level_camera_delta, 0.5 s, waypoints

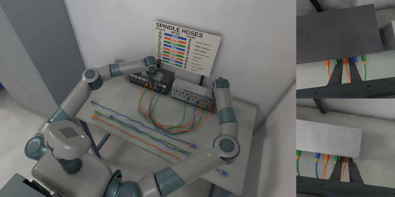R 399 943 751, 11 97 22, 89 0 -46, 20. L 39 942 936, 11 97 22, 89 0 -45, 20. Base. Camera 1006, 0 75 66, 100 0 0

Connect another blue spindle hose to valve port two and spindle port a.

R490467486501512500500 L474466493500489499500
